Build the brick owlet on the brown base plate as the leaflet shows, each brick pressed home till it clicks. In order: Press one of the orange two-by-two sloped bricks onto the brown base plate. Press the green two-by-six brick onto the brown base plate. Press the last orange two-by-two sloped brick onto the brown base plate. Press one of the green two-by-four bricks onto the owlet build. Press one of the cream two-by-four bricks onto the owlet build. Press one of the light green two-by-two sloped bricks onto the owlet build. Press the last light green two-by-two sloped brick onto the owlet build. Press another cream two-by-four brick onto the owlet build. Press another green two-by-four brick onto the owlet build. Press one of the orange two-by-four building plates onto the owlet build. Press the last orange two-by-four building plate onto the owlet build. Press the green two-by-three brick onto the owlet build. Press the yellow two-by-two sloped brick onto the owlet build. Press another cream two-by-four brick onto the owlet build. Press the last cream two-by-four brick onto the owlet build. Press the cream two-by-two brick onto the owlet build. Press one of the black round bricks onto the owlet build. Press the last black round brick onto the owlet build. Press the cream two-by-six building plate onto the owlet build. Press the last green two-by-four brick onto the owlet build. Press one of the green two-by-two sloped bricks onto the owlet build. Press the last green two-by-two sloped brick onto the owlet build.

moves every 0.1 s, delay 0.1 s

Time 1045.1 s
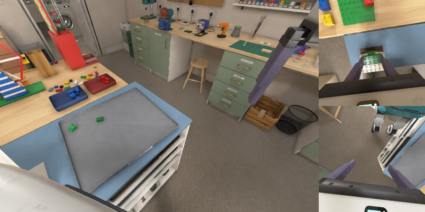C545 R567550297500600500406500534128e614516250 L296618271499600500572500570062e363533244 E520545

L500512500
L500514500
hold
L500512500
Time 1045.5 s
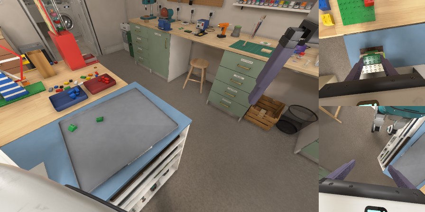C545 R566550297500600500406500534128e613516250 L295619271499600501572500570062e363534244 E520545

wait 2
L500506500
L500501500500500500515
L500500500500500500512
hold
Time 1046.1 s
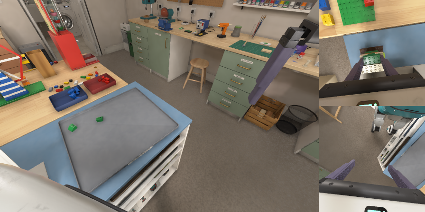C545 R567550297500600500406500534128e614516250 L296619271500600501572500570062e363533243 E520545

hold
L500499500
L500494499
L501487499499500499500
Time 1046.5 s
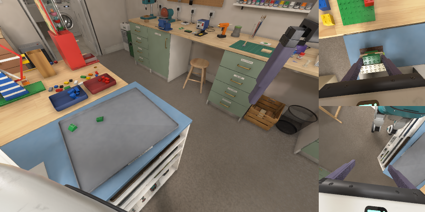C545 R567549297500600500406500534128e614516250 L296619271499600501572500570074e364533243 E520545

L502475501
L505468505e502484493
L519476514500502500500
L533491525500504500500
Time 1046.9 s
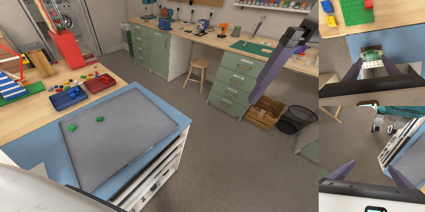C545 R567550297500600500406500534128e614516250 L297609272500600500572500570074e364528242 E520545

L540502531500505500500
L542507533501505499471
L542509532501505499500
L541510532500505499500
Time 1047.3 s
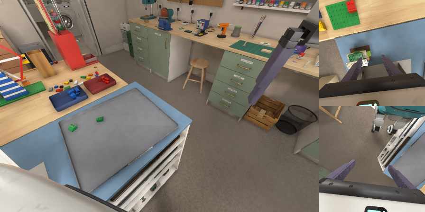C545 R567550297500600500406500534128e614516250 L313608285500600500576501565074e367519236 E520545

L541509532500505499500
L541509532501505500500e499499507
L541509532501505500500e499501508
L542509532500505499500e498503514
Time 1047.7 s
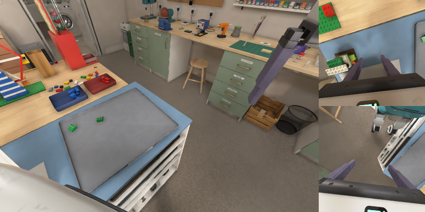C545 R567550297500600500406500534128e614516250 L331613299499600500581501559057e367517239 E520545

L541510532500505499500
L541509532500505499500
L541509531500505500500
L541509532500505500500
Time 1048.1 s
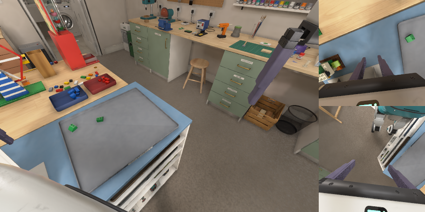C545 R567550297500600500406500534128e614516250 L350617313500600500585500552045e366518247 E520545

L541509532501505499500
L541509531501505499500
L541509532500505500500
L541509532500505500500
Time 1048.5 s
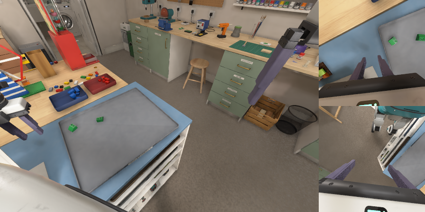C545 R567550297500600500406500534128e614516250 L365620325500600500589500546045e366523258 E520545

L541509532500505500500
L541509532501505500500
L541509532501505500500
L540509532500505500500
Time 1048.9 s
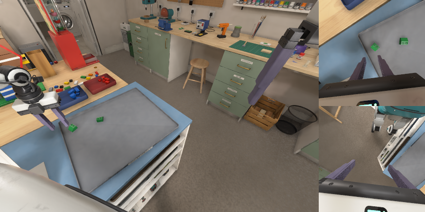C545 R567550297500600500406500534128e614516250 L384624339500600499592500539045e368534272 E520545

L541509532500505500500
L540509531501505500500
L538509529501505500500e522522531
L534509526500504500500e523516529
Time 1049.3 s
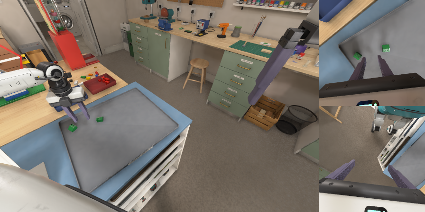C545 R567550297500600500406500534128e614516250 L404628355500600500595500531045e375548287 E520545

L525509520500503500500
L516510513501502500500
L508507506
L503504502
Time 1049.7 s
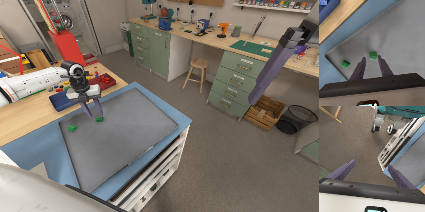C545 R567550297500600500406500534128e614516250 L415632364500600499596500527045e384554297 E520545

hold
hold
hold
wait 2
L500506500500501500500
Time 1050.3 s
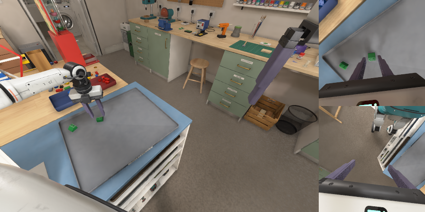C545 R567550297500600500406500534128e614516250 L416634364500600500596500526045e384554298 E520545

L500511500500502500500
L500514500
L500514500
L500511499
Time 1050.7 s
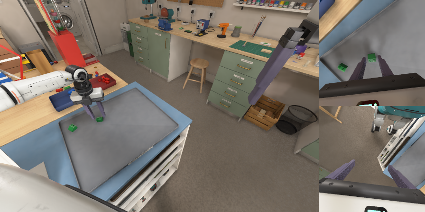C545 R567550297500600500406500534128e614516250 L416637365500600500597500525045e385555298 E520545

L500506500
hold
hold
L500500500500500500460
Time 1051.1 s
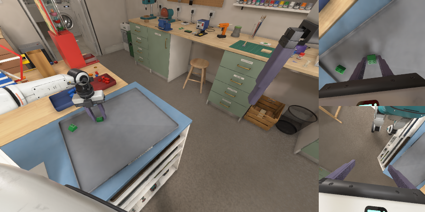C545 R567550297500600500406500534128e614516250 L416641364500600500597500525045e385556298 E520545

L500500500500500500460
L500500500500500500460
hold
L500500500500500500490
L500500500500500500490
L500500500500500500490
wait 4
L500494500
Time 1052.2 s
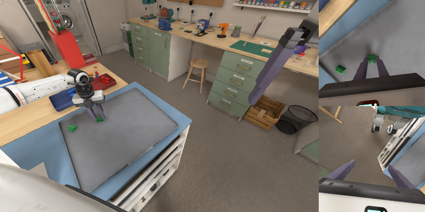C545 R567550297500600500406500534128e614516250 L416641364500600500597500525030e385556298 E520545

L499486499
L494476496500501500500
L487470491500503500500
L474475482500506500500
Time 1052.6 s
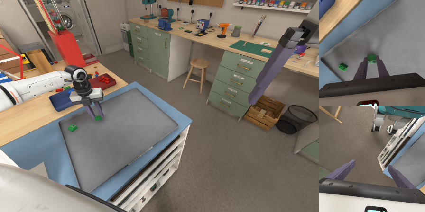C545 R567550297500600500406500534128e614516250 L416636364500600500597500525030e383554297 E520545

L462484473499509500500
L457490469499510499500
L456492469499510499500
L456493470499510500500
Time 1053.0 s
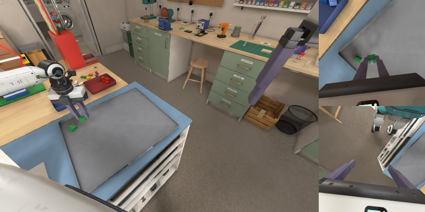C545 R567550297500600500406500534128e614516250 L400626353500600501599500512030e373545284 E520545

L456493469499510500500
L457493468500510500500
L458492468500510500500
L459491466499510500500e495477468
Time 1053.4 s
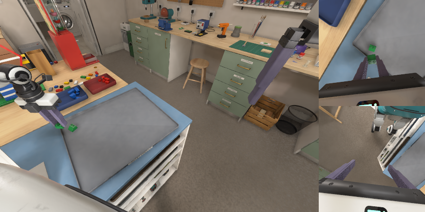C545 R567550297500600500406500534128e614516250 L381623340500600500600500497030e367532269 E520545

L461490465499510500500e497479467
L462489464500510500500e499480468
L461489464500510500500e501481469
L461490464499510500500e502485471
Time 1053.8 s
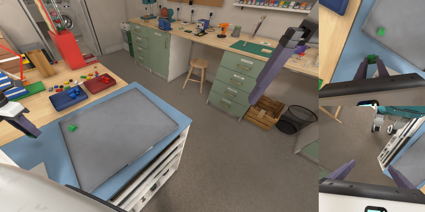C545 R567550297500600500406500534128e614516250 L366619326500600500599500483030e366522255 E520545

L461490464499510500500e503488472
L462490464499510500500e503492473
L462489464500510501500e503495474
L461489464500510501500
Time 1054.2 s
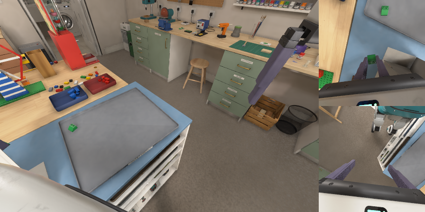C545 R567550297500600500406500534128e614516250 L346614308501600500594499467030e367517242 E520545

L461490463499510500500
L461492463499510500500
L461493464500510500500
L461495463500510500500
